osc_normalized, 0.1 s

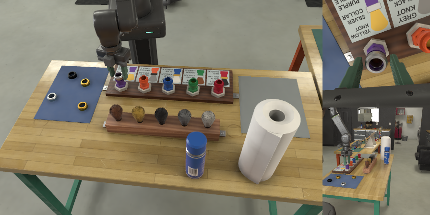R 443 -67 853, 0 0 -100, 44 90 0, 45. Camera 1212 88 1566, -64 -1 -77, 6 100 -6

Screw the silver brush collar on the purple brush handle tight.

[0.000, 0.003, 0.001, 0.005, -0.003, 0.060, 0.47]
